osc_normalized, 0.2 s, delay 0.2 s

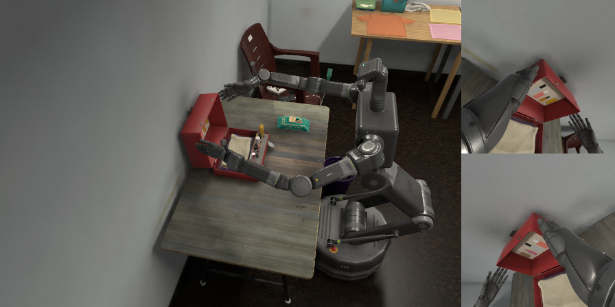R 756 -176 1014, 19 98 -7, 92 -20 -33, 30, tips 55 104 74, 27 143 97, 4 154 102, -17 145 97, -40 123 85. L 756 173 1013, 19 -98 -7, -92 -21 33, 30, tips 56 -104 75, 27 -144 97, 4 -153 102, -17 -145 98, -39 -120 88. Base. Camera 316 1461 2257, 20 -68 -71, -97 -24 -4

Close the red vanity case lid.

[0.042, 0.037, 0.004, 0.000, 0.000, 0.000, 0.38, 0.000, 0.000, 0.000, 0.000, 0.000, 0.000, 0.000, 0.000, 0.000, 0.000, 0.000, 0.000, 0.000, 0.000, 0.000, 0.043, -0.036, 0.007, 0.000, 0.000, 0.000, 0.37, 0.000, 0.000, 0.000, 0.000, 0.000, 0.000, 0.000, 0.000, 0.000, 0.000, 0.000, 0.000, 0.000, 0.000, 0.000, 0.000, 0.000, 0.000]
